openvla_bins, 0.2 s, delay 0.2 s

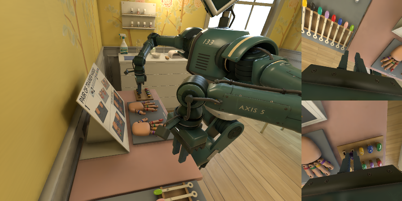R -78 -63 977, -4 86 51, -20 -51 84, 11. L 84 159 421, -5 86 51, -43 -47 77, 21. Base. Camera 488, 4 -86 -50

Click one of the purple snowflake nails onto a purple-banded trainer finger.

140 147 95 127 138 134 0 128 128 128 128 128 128 48 128 128 128
